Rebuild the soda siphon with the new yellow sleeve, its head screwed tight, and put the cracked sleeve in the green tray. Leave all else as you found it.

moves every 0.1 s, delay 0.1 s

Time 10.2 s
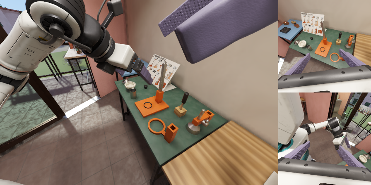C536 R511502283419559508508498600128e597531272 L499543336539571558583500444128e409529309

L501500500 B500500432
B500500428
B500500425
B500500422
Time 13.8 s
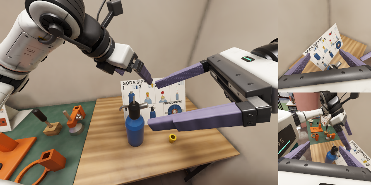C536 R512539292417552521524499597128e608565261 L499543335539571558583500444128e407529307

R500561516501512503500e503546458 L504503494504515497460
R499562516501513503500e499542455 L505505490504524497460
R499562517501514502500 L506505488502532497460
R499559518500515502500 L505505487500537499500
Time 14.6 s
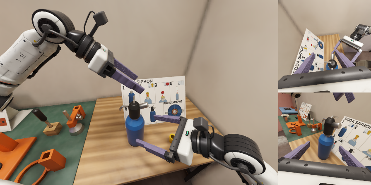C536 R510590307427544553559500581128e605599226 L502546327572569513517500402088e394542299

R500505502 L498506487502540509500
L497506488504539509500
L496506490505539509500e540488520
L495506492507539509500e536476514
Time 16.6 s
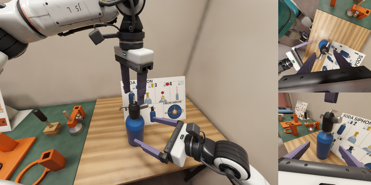C536 R510594308430544556562500578128e602601224 L497556318500600500438500579075e425503306

hold
R491504507
R483509514 L500502500
R480511517 L499514500
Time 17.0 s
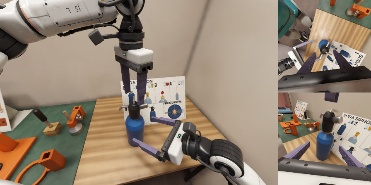C536 R507595311430544556562500578128e601602225 L497556318500600500438500579075e424503306

R480511516 L499527500499500500500
R481512515 L500533500
R482512515 L500534500e498511504
R483511514 L500532499
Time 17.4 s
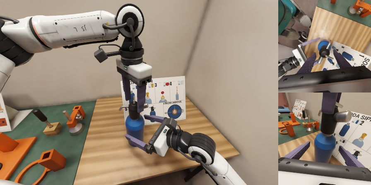C536 R498600317430544556562500579128e593605231 L497568318500600499438501579075e423508308

R485509512 L500527500
R490506507 L500517500
R496502503 L500508500
hold
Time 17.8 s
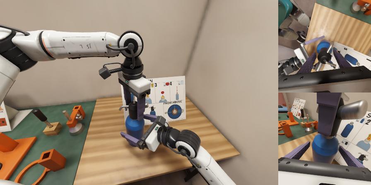C536 R493603322430544556562500579128e587606234 L497577318500600499438501579075e423512309

hold
R500500500500500500460 L500500500500500500460
R500500500500500500460 L500500500500500500460
R500500500500500500460 L500500500500500500460
L500500500500500500460
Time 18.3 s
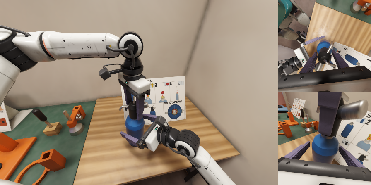C536 R493603322430544556562500578128e586606234 L497578318500600499438501579055e423512309

L500500500500500501460
R500500500500500500460 L500500500500500501490
R500500500500500500460 L499500500500500500490
R500500500500500500490 L499500500500500500490
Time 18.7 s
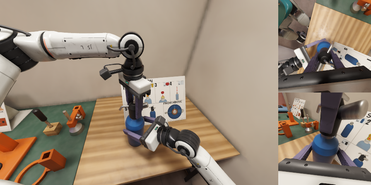C536 R493603322430544556562500578094e586606234 L497578318500600500438500579049e423512310

R500500500500500500490
R500500500500500500490
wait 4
R500502500
R500503500 L500500500500496500500
L500499500500477500500
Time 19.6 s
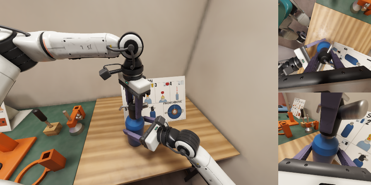C536 R493603322430544556562500579094e586606235 L497578318500600500438500578049e423512310

L500499500500456500500e501490496
L500499500500447500500
L500499500500446501500
L500499500500446501500e502489496
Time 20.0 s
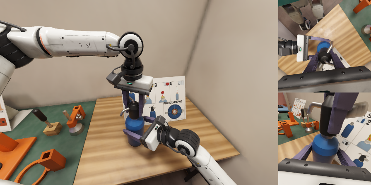C536 R492603322429544555561500579094e587606235 L497578318500600500403500526049e423509308

R501503500500501500500 L499499500500446501500
L499499500500447501500
L499499500500447501500e503487494
L499499500500447501500
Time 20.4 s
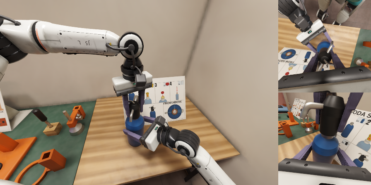C536 R493603322429544555562500579094e586606235 L497578318501600500415500447049e423505307

L499499500500447501500
L499499500500446501500e504487493
L499499500499446501500
L499499500499447501500e505486493
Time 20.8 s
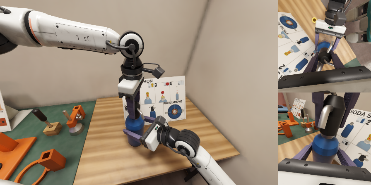C536 R493603322429544556562500579094e586606235 L497577318501600500481500402049e424500304

L499499500499447501500
L499499499499447501500
L499499499499447501500e506485491
L499499499499447501500
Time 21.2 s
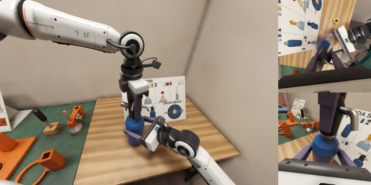C536 R492603322429544556562500579094e586606234 L497577318500600500558500419049e426494301

L499500499499446501500
L499499499499446501500
L499499499499447501500e504493494
L499499499500447501500e501500499
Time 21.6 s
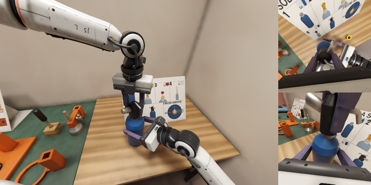C536 R492603322429544556562500578094e586606234 L497577318500600500599500487049e429488296

L499499499500447501500e500500500
L499499500499447501500e501499500
L500500500499450501500e500502502
L499500499500469501500
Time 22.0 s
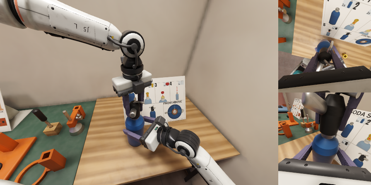C536 R493603322429544556562500578094e586606234 L497577318500600500578500563049e429487296

hold
L500500500499499501500e499503503
hold
hold
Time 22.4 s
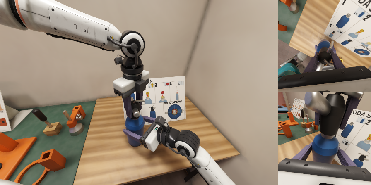C536 R493603322429544556562500578094e586606234 L497577318500600500566500576049e429488297

L500500499499500500527
hold
hold
hold
hold
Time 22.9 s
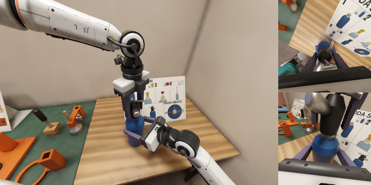C536 R493603322429544556562500578094e586606234 L497577318500600500566500576074e428489297

L500500501
L500497501
L500481501
L500464500
